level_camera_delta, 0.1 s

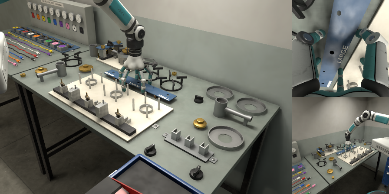R -50 578 1095, -2 100 -3, -97 -3 -23, 128, tips 0 -71 146, 68 -22 147, 42 59 146, -42 58 147, -68 -22 146. Base. Camera 589, 0 51 86, 100 0 0

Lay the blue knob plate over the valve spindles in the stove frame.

R500503499501500499495t500505500i497501500m498497500r502498500l503501500 B500500500
